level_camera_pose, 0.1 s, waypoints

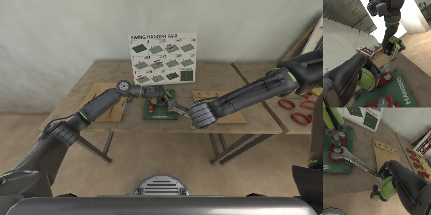R 159 441 280, 2 100 1, 52 -2 86, 22, tips 17 22 106, 16 74 107, 6 44 75, -10 40 66, -21 39 59. L 33 413 370, 62 79 0, -79 62 0, 0, tips 21 -44 80, 17 -50 125, 6 -44 74, -10 -40 66, -23 -39 60. Base. Head 0 50. Camera 463, 0 77 64, 100 0 0
R540610320502600501552498586022t500500500i500500500m500500500r500500500l500500500 L508603343562579500421562500000t500500500i500500500m500500500r500500500l500500500 B500500500 E500500

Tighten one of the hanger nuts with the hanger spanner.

R541610322502600501546498589021i500499500m500500499 L508605342561579500421561500000i502508497m500501500l501501500 B499500500 E497499
